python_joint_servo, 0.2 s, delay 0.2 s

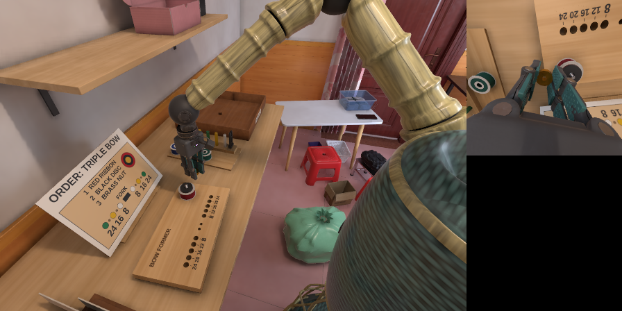R joints 135 -1 44 99 -38 -52 50, 664 145 102, 0 0 -100, -20 98 0, 24. Torso joints 552. Base. Camera 125 431 646, 59 -51 -63, -66 -75 -2
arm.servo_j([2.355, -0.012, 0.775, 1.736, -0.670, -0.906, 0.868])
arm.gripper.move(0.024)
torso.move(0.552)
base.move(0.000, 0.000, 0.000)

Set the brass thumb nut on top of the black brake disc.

arm.servo_j([2.339, -0.049, 0.857, 1.705, -0.694, -0.945, 0.777])
arm.gripper.move(0.001)
